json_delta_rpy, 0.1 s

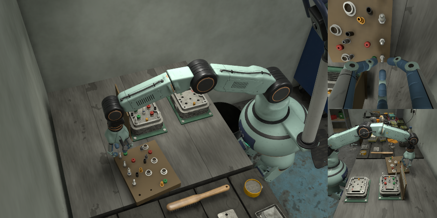R 655 -20 88, -1 0 -100, 92 -39 -1, 27, tips 0 -21 146, 19 10 147, -18 11 146. Base. Camera 791 885 1287, -24 -64 -73, -94 34 1

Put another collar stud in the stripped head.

{"arm": {"position": {"x": -0.5, "y": -0.5, "z": -6.1}}}
